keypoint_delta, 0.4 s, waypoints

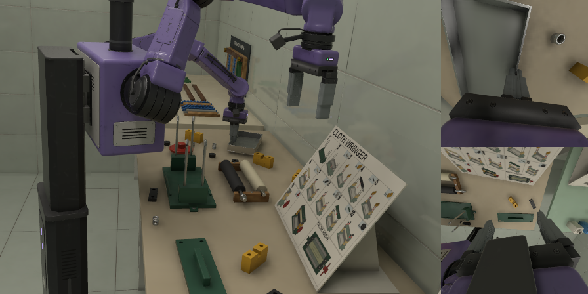R 204 217 956, 0 100 0, 44 0 -90, 94. L 101 575 1825, 0 100 0, -97 0 23, 2. Base. Camera 605, 3 32 95, 100 -8 0

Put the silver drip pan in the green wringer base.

R499500499501500500501500500 L483344434509500504494500493 B500500500
